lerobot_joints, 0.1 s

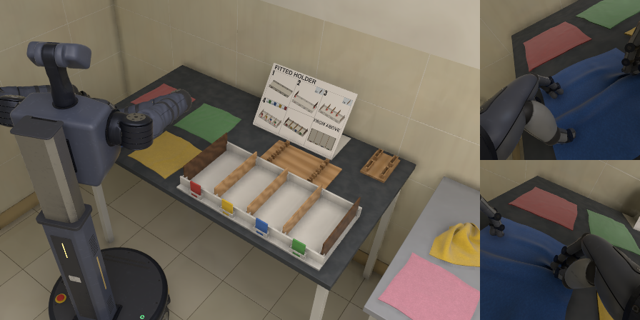R joints 77 10 -113 110 -155 96 -34, 475 21 20, 28 20 -94, 86 -49 16, 0, tips 16 46 122, 24 53 126, 5 50 125, -10 41 60, -22 40 54. L joints 59 53 -82 97 76 -33 17, 542 157 8, -10 -29 -95, -87 49 -6, 66, tips 15 -6 124, 24 -87 125, 6 -87 125, -10 -40 66, -21 -39 59. Torso joints 680. Base. Camera -1064 -816 1336, 74 15 -66, 22 -97 2
{"right_j1.pos": 77.0, "right_j2.pos": 9.9, "right_j3.pos": -113.3, "right_j4.pos": 109.9, "right_j5.pos": -154.5, "right_j6.pos": 96.3, "right_j7.pos": -34.4, "right_grip.pos": 0, "right_thumb_x.pos": 15.7, "right_thumb_y.pos": 45.7, "right_thumb_z.pos": 122.3, "right_index_x.pos": 24.3, "right_index_y.pos": 53.2, "right_index_z.pos": 125.7, "right_middle_x.pos": 5.0, "right_middle_y.pos": 49.7, "right_middle_z.pos": 124.6, "right_ring_x.pos": -9.8, "right_ring_y.pos": 41.4, "right_ring_z.pos": 59.7, "right_little_x.pos": -21.7, "right_little_y.pos": 40.4, "right_little_z.pos": 54.4, "left_j1.pos": 59.3, "left_j2.pos": 53.2, "left_j3.pos": -81.9, "left_j4.pos": 97.2, "left_j5.pos": 76.1, "left_j6.pos": -32.5, "left_j7.pos": 17.0, "left_grip.pos": 69, "left_thumb_x.pos": 15.3, "left_thumb_y.pos": -5.8, "left_thumb_z.pos": 123.9, "left_index_x.pos": 23.9, "left_index_y.pos": -87.2, "left_index_z.pos": 125.4, "left_middle_x.pos": 6.3, "left_middle_y.pos": -87.4, "left_middle_z.pos": 125.0, "left_ring_x.pos": -10.0, "left_ring_y.pos": -40.0, "left_ring_z.pos": 66.3, "left_little_x.pos": -21.2, "left_little_y.pos": -39.3, "left_little_z.pos": 59.2, "t1.pos": 680.0, "forward.pos": 0.0, "left.pos": 0.0, "turn_left.pos": 0.0}

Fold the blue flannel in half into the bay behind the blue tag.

{"right_j1.pos": 77.0, "right_j2.pos": 9.9, "right_j3.pos": -113.3, "right_j4.pos": 109.8, "right_j5.pos": -154.5, "right_j6.pos": 96.2, "right_j7.pos": -34.4, "right_grip.pos": 0, "right_thumb_x.pos": 14.6, "right_thumb_y.pos": 45.5, "right_thumb_z.pos": 122.3, "right_index_x.pos": 23.7, "right_index_y.pos": 51.1, "right_index_z.pos": 124.9, "right_middle_x.pos": 5.0, "right_middle_y.pos": 50.4, "right_middle_z.pos": 124.8, "right_ring_x.pos": -9.8, "right_ring_y.pos": 41.5, "right_ring_z.pos": 59.4, "right_little_x.pos": -21.5, "right_little_y.pos": 40.4, "right_little_z.pos": 54.6, "left_j1.pos": 58.9, "left_j2.pos": 53.1, "left_j3.pos": -82.0, "left_j4.pos": 97.0, "left_j5.pos": 75.8, "left_j6.pos": -32.0, "left_j7.pos": 17.0, "left_grip.pos": 69, "left_thumb_x.pos": 14.9, "left_thumb_y.pos": -6.5, "left_thumb_z.pos": 124.4, "left_index_x.pos": 24.2, "left_index_y.pos": -86.6, "left_index_z.pos": 125.4, "left_middle_x.pos": 6.3, "left_middle_y.pos": -87.4, "left_middle_z.pos": 125.0, "left_ring_x.pos": -10.1, "left_ring_y.pos": -40.1, "left_ring_z.pos": 66.5, "left_little_x.pos": -20.5, "left_little_y.pos": -39.4, "left_little_z.pos": 58.9, "t1.pos": 679.6, "forward.pos": 0.0, "left.pos": 0.0, "turn_left.pos": 0.0}
